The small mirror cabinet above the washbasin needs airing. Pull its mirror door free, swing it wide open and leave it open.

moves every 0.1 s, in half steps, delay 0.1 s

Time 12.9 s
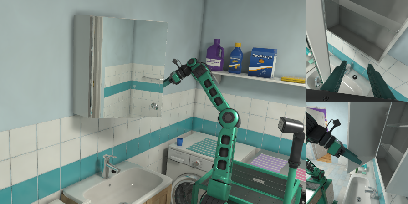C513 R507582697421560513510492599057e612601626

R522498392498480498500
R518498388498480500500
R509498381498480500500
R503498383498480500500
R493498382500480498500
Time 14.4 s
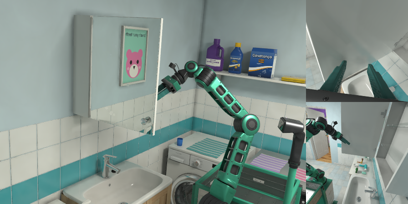C513 R496582614423561480470492595057e629602618

R471498460
R475498468
R480498477500498502500
R485498483
R487498489
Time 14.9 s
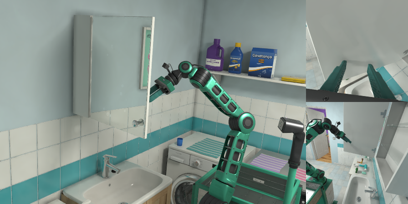C513 R488582603423560478467492594057e623601618

R489498489500498500500
R493498492
R498498498
hold
hold
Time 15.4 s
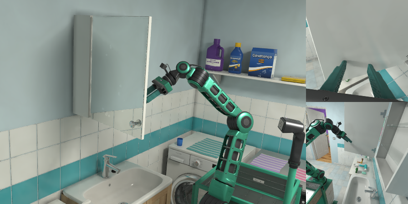C513 R486582600424560477466492594057e621600618

hold
R523496518
R547494537500500500540
R568492555498500500540
R579492562500500500540
R590490571500500500540
